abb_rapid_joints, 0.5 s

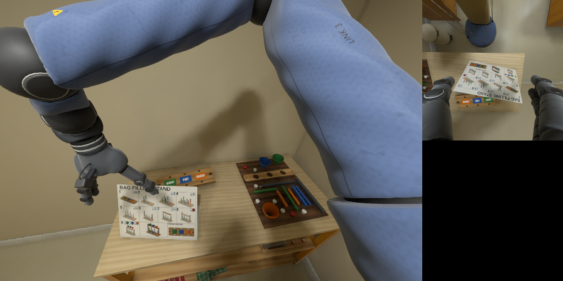R joints 124 -3 -92 120 -69 27 127, 422 231 503, 0 0 -100, 0 100 0, 152, tips 0 -92 177, 15 90 178, -15 90 178. Torso joints 916. Base. Head -6 36. Camera 145 -13 886, 80 -8 -60, -11 -99 0
MoveAbsJ [123.6,-2.5,-91.7,119.7,-69.2,27.0,126.8], vmax, fine, tool0;
g_MoveTo 152.3;
Set_thumb [0.0,-91.8,176.7];
Set_index [15.2,90.1,178.2];
Set_middle [-15.2,90.1,178.2];
Set_torso [915.9];
Set_base [0.0,0.0,0.0];
Set_head [-6.1,36.4];

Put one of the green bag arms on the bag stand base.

MoveAbsJ [123.6,-2.6,-91.6,119.7,-69.2,27.0,126.9], vmax, fine, tool0;
Set_base [20.7,-35.7,2.9];
